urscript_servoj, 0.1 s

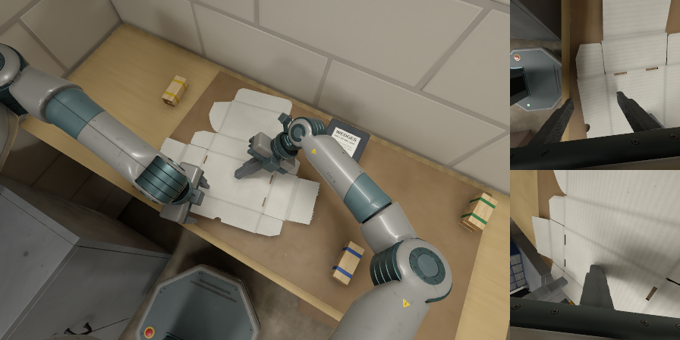R joints 74 29 -86 83 -63 71 -146, 583 -23 33, -35 57 -74, 6 -78 -63, 0. L joints 94 22 -104 126 -100 79 19, 457 45 54, 9 0 -100, 99 7 9, 89. Torso joints 755. Base. Camera 354 -176 764, 33 15 -93, 37 -93 -1
servoj([1.2934, 0.5079, -1.4965, 1.4400, -1.0914, 1.2460, -2.5535]) # right
rq_move(255) # right
servoj([1.6339, 0.3867, -1.8220, 2.2030, -1.7522, 1.3787, 0.3395]) # left
rq_move(79) # left
set_torso([0.755])
set_base([0.000, 0.000, 0.0000])

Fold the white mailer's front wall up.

servoj([1.2870, 0.5013, -1.5065, 1.4350, -1.1011, 1.2439, -2.5511]) # right
servoj([1.6340, 0.3867, -1.8230, 2.2022, -1.7519, 1.3783, 0.3390]) # left
set_base([0.000, 0.000, -0.0002])
